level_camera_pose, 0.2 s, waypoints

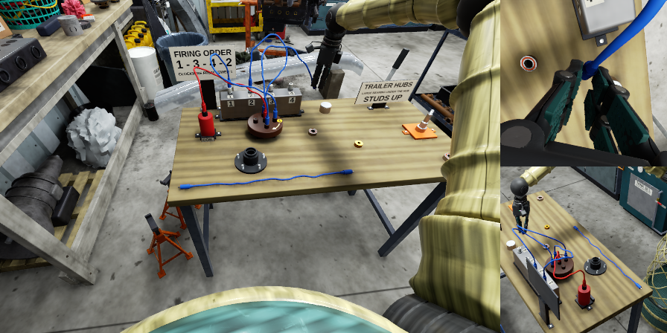R 279 442 903, -7 100 7, 44 -3 90, 15. Base. Camera 618, 0 72 69, 100 0 0
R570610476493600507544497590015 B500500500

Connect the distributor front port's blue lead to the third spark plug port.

R559607485480597514543496590000
